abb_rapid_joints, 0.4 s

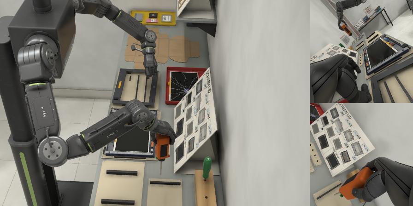R joints 16 49 -21 115 48 -69 9, 490 -246 268, 0 -1 -100, 91 42 -1, 36, tips 13 20 104, 17 70 107, 3 68 106, -11 67 102, -23 68 92. L joints 31 62 -65 68 139 -60 -112, 407 342 120, 1 -26 -97, -18 95 -26, 17, tips 14 -19 90, 14 -61 92, 6 -36 63, -8 -34 55, -18 -33 50. Torso joints 925. Base. Camera 497 -1325 1340, -2 77 -64, 100 5 2
T_ROB_R: MoveAbsJ [16.3,48.9,-21.1,114.8,48.0,-69.0,8.6], vmax, fine, tool0;
T_ROB_R: g_MoveTo 36.1;
T_ROB_R: Set_thumb [13.3,20.3,104.0];
T_ROB_R: Set_index [17.0,70.2,106.5];
T_ROB_R: Set_middle [3.0,67.7,106.0];
T_ROB_R: Set_ring [-10.8,67.1,102.0];
T_ROB_R: Set_little [-23.5,68.1,91.8];
T_ROB_L: MoveAbsJ [30.8,62.2,-64.9,67.7,138.6,-60.3,-111.5], vmax, fine, tool0;
T_ROB_L: g_MoveTo 17.4;
T_ROB_L: Set_thumb [14.1,-18.7,90.4];
T_ROB_L: Set_index [14.0,-60.9,91.5];
T_ROB_L: Set_middle [5.6,-36.5,62.9];
T_ROB_L: Set_ring [-8.0,-33.6,55.2];
T_ROB_L: Set_little [-17.9,-32.7,49.9];
Set_torso [925.5];
Set_base [0.0,0.0,0.0];

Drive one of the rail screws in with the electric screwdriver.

T_ROB_R: MoveAbsJ [21.2,41.6,-31.9,115.2,50.8,-69.9,-3.0], vmax, fine, tool0;
T_ROB_R: g_MoveTo 21.2;
T_ROB_R: Set_thumb [12.0,51.4,91.0];
T_ROB_R: Set_index [17.1,63.0,106.2];
T_ROB_R: Set_middle [4.2,44.5,98.0];
T_ROB_R: Set_ring [-10.5,63.2,101.3];
T_ROB_R: Set_little [-23.4,68.0,91.8];
T_ROB_L: MoveAbsJ [30.7,62.3,-64.8,67.8,138.7,-60.2,-111.6], vmax, fine, tool0;
T_ROB_L: g_MoveTo 17.6;
T_ROB_L: Set_thumb [14.3,-18.8,90.3];
T_ROB_L: Set_index [14.1,-60.9,91.5];
T_ROB_L: Set_middle [5.6,-36.5,63.0];
T_ROB_L: Set_ring [-8.0,-33.8,55.1];
T_ROB_L: Set_little [-17.8,-32.8,50.4];
